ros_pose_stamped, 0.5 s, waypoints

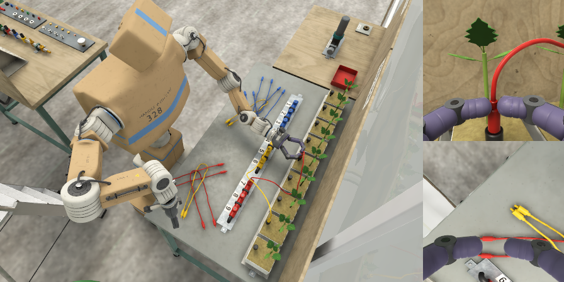R 354 -320 1022, 6 -1 -100, -71 70 -5, 18, tips 0 -18 130, 0 17 130. L 671 198 987, 99 -17 1, -17 -99 0, 4, tips 0 11 129, 0 -9 129. Base. Camera 637 -525 2083, -27 45 -85, 86 52 0
right_pose: {position: {x: 0.3535, y: -0.3195, z: 1.0223}, orientation: {x: -0.387, y: 0.922, z: -0.015, w: 0.025}}
right_gripper: {position: 0.0179}
right_thumb: {thumb_x: 0.0000, thumb_y: -0.0177, thumb_z: 0.1301}
right_index: {index_x: 0.0000, index_y: 0.0168, index_z: 0.1305}
left_pose: {position: {x: 0.6706, y: 0.1977, z: 0.9870}, orientation: {x: 0.700, y: -0.058, z: 0.710, w: 0.061}}
left_gripper: {position: 0.0042}
left_thumb: {thumb_x: 0.0000, thumb_y: 0.0115, thumb_z: 0.1292}
left_index: {index_x: 0.0000, index_y: -0.0094, index_z: 0.1290}
base: {forward: 0.0000, left: 0.0000, turn_left: 0.000}

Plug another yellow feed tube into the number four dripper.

right_pose: {position: {x: 0.3490, y: -0.2895, z: 0.9848}, orientation: {x: 0.119, y: 0.993, z: 0.000, w: 0.015}}
right_gripper: {position: 0.0178}
right_thumb: {thumb_x: 0.0000, thumb_y: -0.0184, thumb_z: 0.1298}
right_index: {index_x: 0.0000, index_y: 0.0172, index_z: 0.1306}
left_pose: {position: {x: 0.6015, y: 0.2392, z: 1.0374}, orientation: {x: 0.747, y: -0.119, z: 0.647, w: 0.100}}
left_gripper: {position: 0.0183}
left_thumb: {thumb_x: 0.0000, thumb_y: 0.0174, thumb_z: 0.1301}
left_index: {index_x: 0.0000, index_y: -0.0174, index_z: 0.1310}
base: {forward: 0.0000, left: -0.0001, turn_left: 0.000}
